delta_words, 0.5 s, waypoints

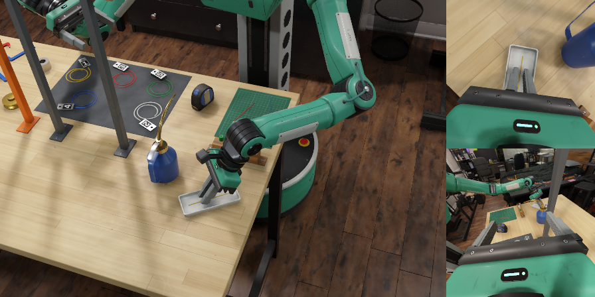R -373 812 1176, 83 27 -50, -50 -5 -86, 110. L -96 1076 827, -52 84 -18, -31 1 95, 11. Camera 1096, -3 74 68, 100 5 0

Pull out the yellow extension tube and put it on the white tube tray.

R right 0 tipaway 0 L up 13 near 1 close 3
